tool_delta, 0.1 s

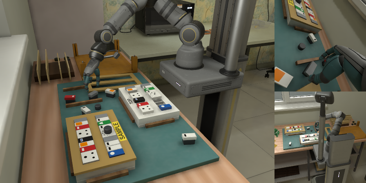R -193 441 895, 0 100 0, -55 0 -83, 34, tips 12 7 104, 13 71 105, 6 37 62. Base. Camera 1321, 0 46 89, 100 0 0

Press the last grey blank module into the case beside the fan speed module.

R500500499500500500499t500500500i500500500m500500500 B500500500
